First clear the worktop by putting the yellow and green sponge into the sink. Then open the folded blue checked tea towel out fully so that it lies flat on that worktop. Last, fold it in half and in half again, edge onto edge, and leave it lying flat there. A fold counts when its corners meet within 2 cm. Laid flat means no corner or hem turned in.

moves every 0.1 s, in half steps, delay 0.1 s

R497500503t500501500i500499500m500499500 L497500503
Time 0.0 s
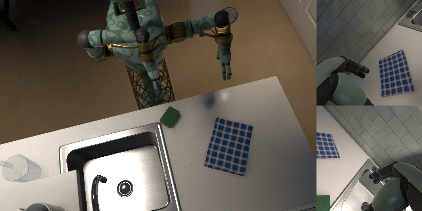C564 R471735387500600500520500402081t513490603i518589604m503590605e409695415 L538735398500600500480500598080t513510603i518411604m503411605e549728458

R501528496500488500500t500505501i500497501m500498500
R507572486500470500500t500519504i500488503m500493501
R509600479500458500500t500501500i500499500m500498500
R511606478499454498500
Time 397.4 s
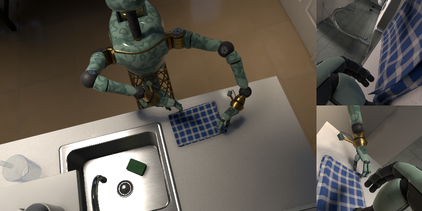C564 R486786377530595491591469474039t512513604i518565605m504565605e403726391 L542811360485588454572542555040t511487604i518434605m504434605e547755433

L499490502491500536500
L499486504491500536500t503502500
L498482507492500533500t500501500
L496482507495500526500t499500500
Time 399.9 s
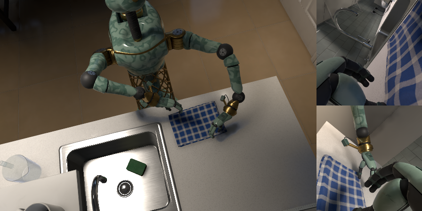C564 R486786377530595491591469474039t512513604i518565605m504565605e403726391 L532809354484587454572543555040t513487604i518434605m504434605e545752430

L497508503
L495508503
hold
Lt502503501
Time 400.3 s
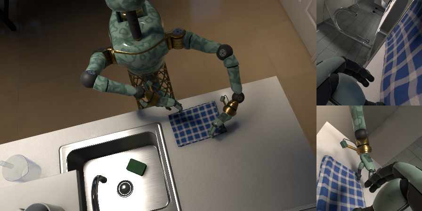C564 R486786377530595491591469474039t512513604i518565605m504565605e403726391 L532810354484587453571543555038t511485604i518434605m504434605e545754430

L498506501
hold
Lt503505501
L497504503
L497496503t503506501
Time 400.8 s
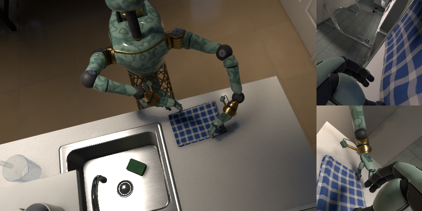C564 R486786377530595491591469474039t512513604i518565605m504565605e403726391 L532810354484587453572543555037t511484604i518434605m504434605e545754429

L499490502
L505484503t503506500e496492493
L510480508
L513484509t500501500
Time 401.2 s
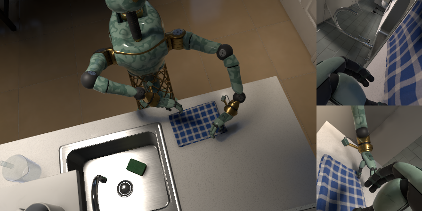C564 R486786377530595492591469474039t512513604i518565605m504565605e403726391 L534808354483587454571543555042t514490605i518434606m504434605e545752430

L513492509t499498500
L510500508t498497500
L508508506
L505512505t499498500
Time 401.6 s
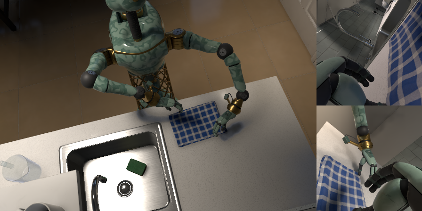C564 R486786377530595491591469474039t512513604i518565605m504565605e403726391 L537807355483587453571543555041t513489605i518434605m504434605e545752430

L503514503
L501512504
L499510504
L497508503
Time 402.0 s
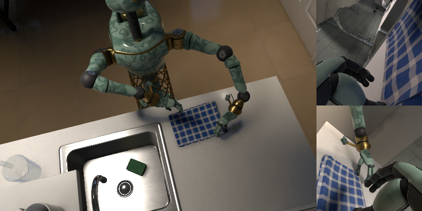C564 R486786377530595491591469474039t512513604i518565605m504565605e403726391 L538810355483587453571543555038t513486605i518434605m504434605e545754429

Lt500502500
Lt501503500
Lt502504500
L496502501t502505500
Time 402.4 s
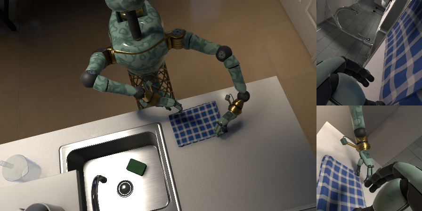C564 R486786377530595491591469474039t512513604i518565605m504565605e403726391 L538811355484587453571543555037t512484604i518434605m504434605e544755429

L495494503t502506500
L497486503
L503482505t502505500
L508484508t500501500
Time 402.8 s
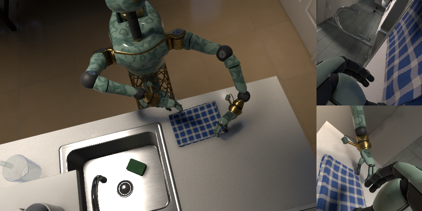C564 R486786377530595492591469474039t512513604i518565605m504565605e403726391 L539809355483587454571543555041t513489604i518434605m504434605e545754429

L511490510t499499500
L510500508t499498500
L505510505t499498500
L499514502
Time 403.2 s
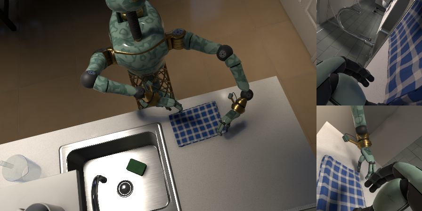C564 R486786377530595491591469474039t512513604i518565605m504565605e403726391 L542808356483587453571543555041t513488604i518434605m504434605e545754430

L497514503
L495510503
hold
Lt501501501
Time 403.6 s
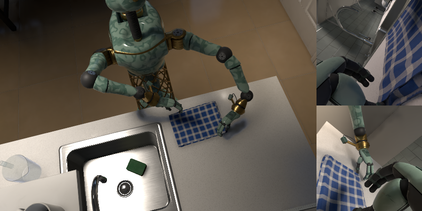C564 R486786377530595491591469474039t512513604i518565605m504565605e403726391 L542811356483587453571543555039t511486604i518434605m504434605e544756429

L497502503
Lt502502501
hold
L495496503
L497488503t503504500
L501482504499500504500
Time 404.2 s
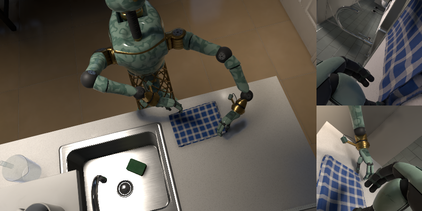C564 R486786377530595491591469474039t512513604i518565605m504565605e403726391 L542810356483587454572543555038t512486605i518434605m504434605e544756429

L506480509497500511500t500501500
L513482517495500520500t499499500
L519488524494500524500
L516496529494500524500
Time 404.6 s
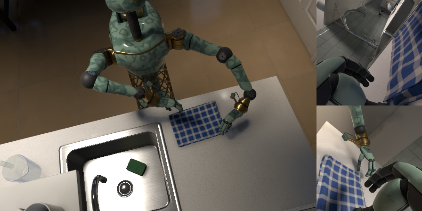C564 R486786377530595491591469474039t512513604i518565605m504565605e403726391 L544807357476584452567550554041t513488605i518434605m504434605e545758429

L510502528495500522500
L503502518
hold
hold
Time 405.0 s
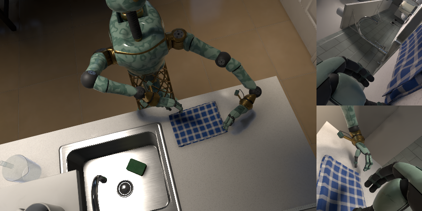C564 R486786377530595491591469474039t512513604i518565605m504565605e403726391 L548807361464578449559561552040t513487605i518434605m504434605e544766428

L491496506
hold
L496480509507496496500
L497452513518492489500
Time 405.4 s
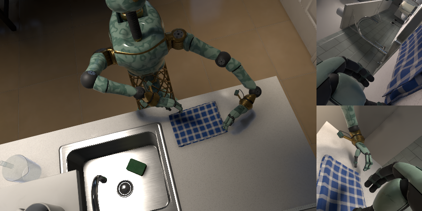C564 R486786377530595491591469474039t512513604i518565605m504565605e403726391 L548807361464578449559561552040t513487605i518434605m504434605e544765429

L499432521527490485500
L500428531533486483500
L500428537537482482500
L501430541541480483500
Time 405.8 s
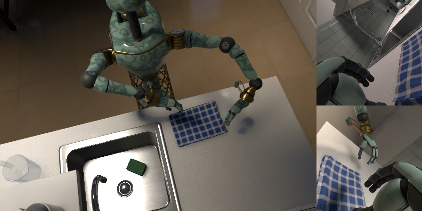C564 R486786377530595491591469474039t512513604i518565605m504565605e403726391 L549795365476590463560543567040t513487605i518434605m504434605e548747439

L503444534533482485500
L501470518516490492500
hold
L499498502
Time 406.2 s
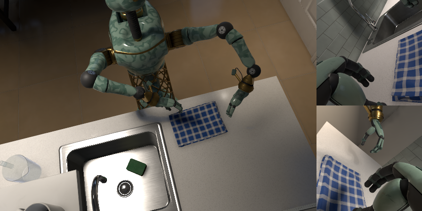C564 R486786377530595491591469474039t512513604i518565605m504565605e403726391 L550784372489598483554520582040t513487605i518434605m504434605e544733444

hold
L493510512490506503500
L486532524471516508500
L482548534457524511500
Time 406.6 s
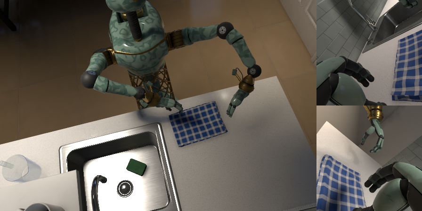C564 R486786377530595491591469474039t512513604i518565605m504565605e403726391 L550786373488597481555523580040t513487605i518434605m504434605e545734445

L481556538454526514500
L482554534460522515500
L484550525474512513500
L484548517487504512500
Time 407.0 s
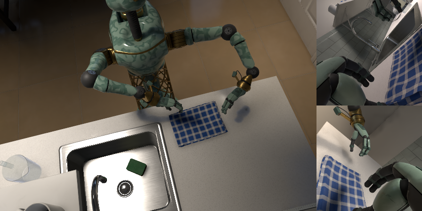C564 R487786377530595491591469474039t512513604i518565605m504565605e403726391 L547797379472585454563552557040t513487605i518434605m504434605e552751454

L485546512493502514500
L486536510497500511500
L492518508
hold
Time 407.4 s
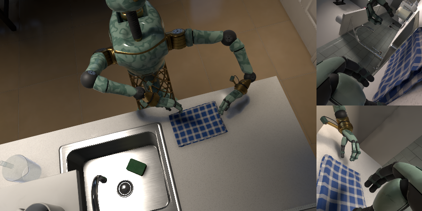C564 R486786377530595491591469474039t512513604i518565605m504565605e403726391 L544807381464578449559562552040t513487605i518434605m504434605e552757451

hold
hold
R472514512499484498500 L480466493513514486500t500507500i500492500m500492500
R448528522499468498500 L462440483524528473500t500504500i500496500m500496500
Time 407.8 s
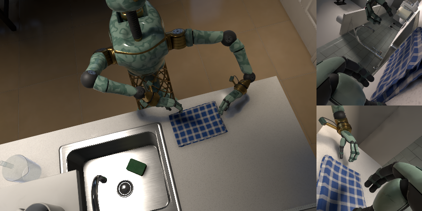C564 R486786377530595491591469474039t512513604i518565605m504565605e403726391 L544807381464578449559562552040t513487605i518434605m504434605e552757451

R436534525501464498500 L446448477526532466500t500511500i500489500m500489500
R436534525501464498500 L433470474528532466500t500514500i500487500m500487500
R440534524499462498500 L427484474528532466500
R445534525500462500500 L425492474528532466500
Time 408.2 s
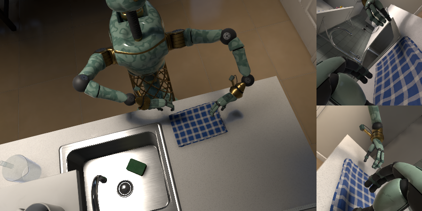C564 R474793382533594500594467498039t512513604i518565605m504565605e392731389 L534798376475593473582535546063t513498605i518422606m503423605e548744443

R445532525500462500500 L427500476529532468500
R447530525499466498500 L432508479525530471500
R465518517500480500500e498506499 L443522486514518482500
R487506507e510494499 L455536493
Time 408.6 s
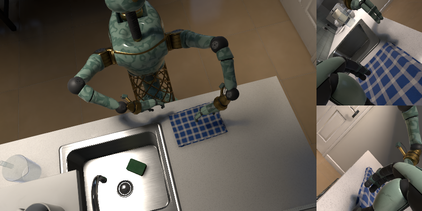C564 R462800387534594509591465524039t512513604i518565605m504565605e386734389 L520798371496600498596504528076t513505605i518416606m503417605e535734425

Re510498497 L468544498
R503500503500500500500 L477544500
L486526502
L494508502
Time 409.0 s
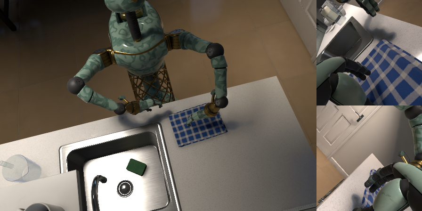C564 R461801388533594510590466527039t512513604i518565605m504565605e386734390 L512808369499600500597501526076t513505605i518416606m503417605e533737420

hold
hold
hold
hold
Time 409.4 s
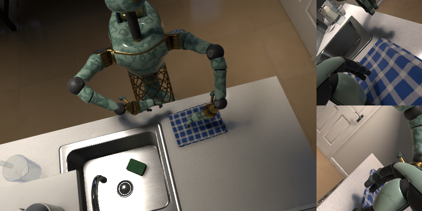C564 R461801388533594510590465527039t512513604i518565605m504565605e386734389 L511809369499600500597501526076t513505605i518416606m503417605e533737420

R501498502 L501500502
hold
hold
hold
L497510505
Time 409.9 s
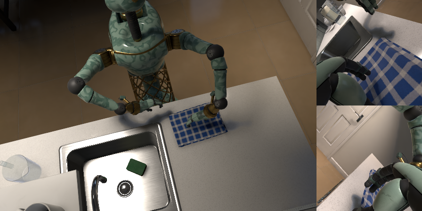C564 R461800388533594510590465527039t512513604i518565605m504565605e387734389 L512809369498600500597502526076t513505605i518416606m503417605e533738419

L497520505501502498500
L497520503
L497516503
L499508502
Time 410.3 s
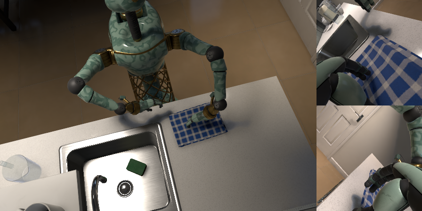C564 R461800388533594510590465527039t512513604i518565605m504565605e387734389 L512812369499600500597500525076t513505605i518416606m503417605e532740418

L499502502498498501500
L499502504500490500500
L500502506500482500500
L500502506500478500500
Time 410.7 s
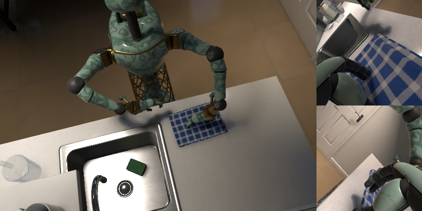C564 R461800388533594510590465527039t512513604i518565605m504565605e387734389 L512813369499600500596501528076t512505605i518416606m504416605e533740419

L502502508500474500500
L503502510500470500500t501499499i500500499
L501502512500466500500
L501502512500464500500
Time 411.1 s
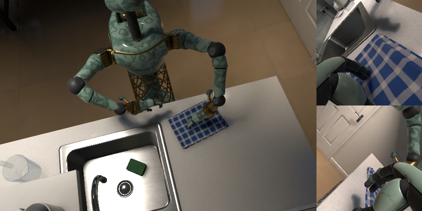C564 R461800388533594510590465527039t512513604i518565605m504565605e387734389 L512813370499600500589501546076t512505605i518417605m504416605e535737422

L502502514500464500500
L502502514500462500500i500500501
L500502515502460499500t502500501m499501501
L500502516502460499500
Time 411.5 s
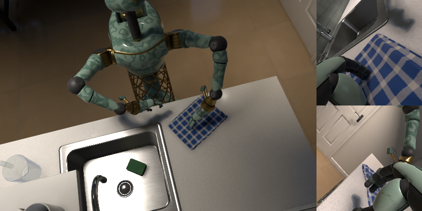C564 R461800388533594510590465527039t512513604i518565605m504565605e387734389 L512813373499600499573501568076t512505604i518416605m504415605e536733427

L500502516499460498500
L503502518500458500500
L503502518500458500500m500502500
L501502518502460499500t501501500m500503500
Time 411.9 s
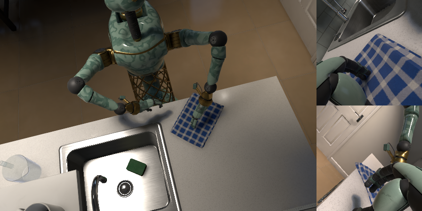C564 R461800388533594510590465527039t512513604i518565605m504565605e387734389 L513813375500600499549501587076t513504605i518416606m503415606e537729431

L501502518502460499500
L500502516500460500500e502502501
L500502516500462500500i500500499
L501502518500466500500
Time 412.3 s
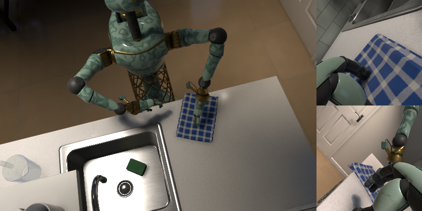C564 R461800388533594510590465527039t512513604i518565605m504565605e387734389 L513813379500600499520501598076t513505604i518417606m503417605e536728432

L500502516500468500500
L500502515500468500500
L500502515500472500500m500501500
L499502513500476500500
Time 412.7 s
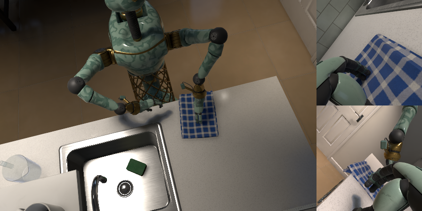C564 R461800388533594510590465527039t512513604i518565605m504565605e387734389 L513813382500600499493501600076t513505604i518417605m503417605e537728432

L497502513500478500500
L495502520
L495502528t501499500m499500500
L494502531
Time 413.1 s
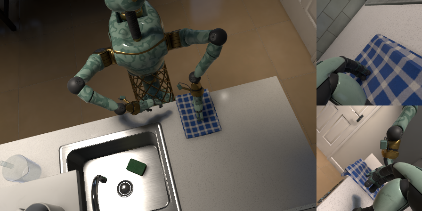C564 R461800388533594510590465527039t512513604i518565605m504565605e387734389 L513813384501600499481501598076t513505604i518417605m503417605e536728432

L494502531
L495502526m501500500
L497504519t499501500
hold
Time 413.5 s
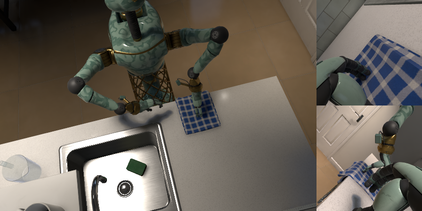C564 R461800388533594510590465527039t512513604i518565605m504565605e387734389 L512813390500600499481501598075t514504604i518417605m503416605e538728435

L497502505
hold
L499502502500500500500
Li500500501
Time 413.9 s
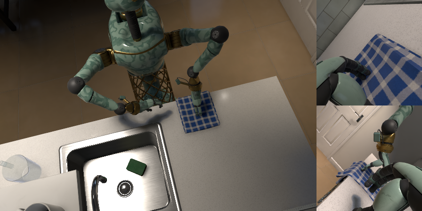C564 R461800388533594510590465527039t512513604i518565605m504565605e387734389 L512813391501600499481501598076t513505605i518417605m504416605e538728435

hold
hold
L501502496m500501501
L503502487
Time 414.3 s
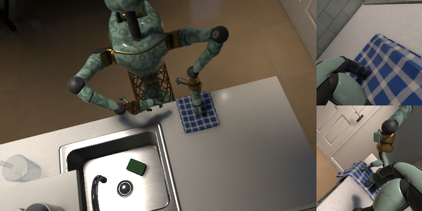C564 R461800388533594510590465527039t512513604i518565605m504565605e387734389 L512813391501600499480501598076t513505605i518416606m504416605e538728435

L503502481
L503502479i500500499
L501502487m500499500
L499502496i500499500
